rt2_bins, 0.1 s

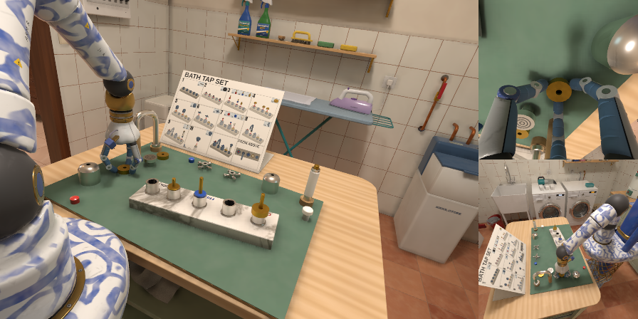R 467 233 25, 0 0 -100, 4 100 0, 38, tips 0 -27 147, 25 15 146, -22 13 147. Base. Camera -48 -334 440, 84 33 -44, 42 -90 13

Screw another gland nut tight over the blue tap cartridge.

0 128 128 128 128 128 128 219 128 128 128 128 128 128 128 128 128 128 128 128
